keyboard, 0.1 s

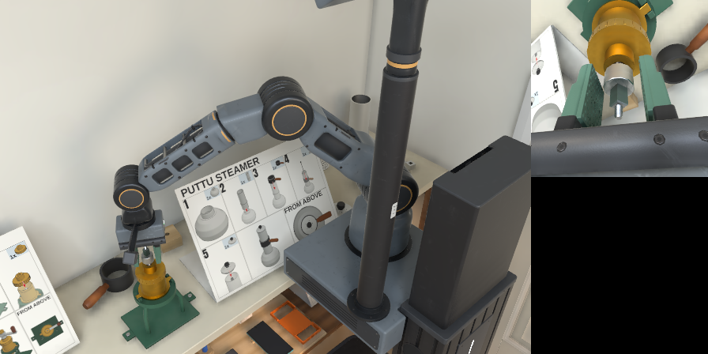R -279 834 834, 0 100 0, -98 0 -19, 37. Base. Camera 1040, -1 60 80, 100 2 0

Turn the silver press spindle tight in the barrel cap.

> q13
